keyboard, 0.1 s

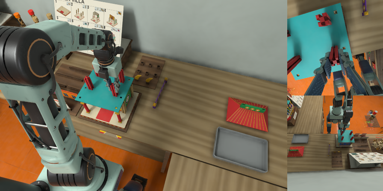R -156 719 494, 0 100 0, 95 0 -31, 19. Base. Camera 1745, -2 85 53, 100 3 0

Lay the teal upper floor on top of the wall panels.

> f5 x19
